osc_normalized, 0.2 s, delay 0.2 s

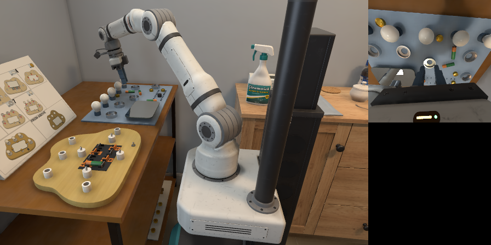R 521 -418 886, -21 -2 -98, 17 -99 -2, 24. Base. Camera 78 702 1261, 12 -88 -46, -99 -13 0

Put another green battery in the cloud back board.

[0.018, -0.129, -0.184, -0.004, -0.005, 0.010, 0.57, 0.000, 0.000, 0.000]
